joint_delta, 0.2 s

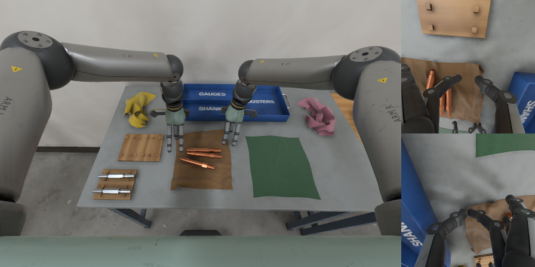R joints 93 18 -123 69 -54 24 -35, 606 -123 29, -9 18 -98, -100 -2 9, 0, tips 0 -10 145, 23 77 145, 0 5 145, -23 77 145. L joints 96 14 -119 79 -66 15 -26, 566 97 63, -8 1 -100, 100 -2 -8, 24, tips 0 22 145, 23 -103 129, 0 -20 146, -23 -101 131. Torso joints 812. Base. Head 0 54. Camera 130 0 668, 58 0 -82, 0 -100 0

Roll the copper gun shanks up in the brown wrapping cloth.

R491531515510526512485500t500514493i500501500m500480490r500500500 L511516518581500462534507t500504500i500500500m500495500r500498498 B500500500 E499500
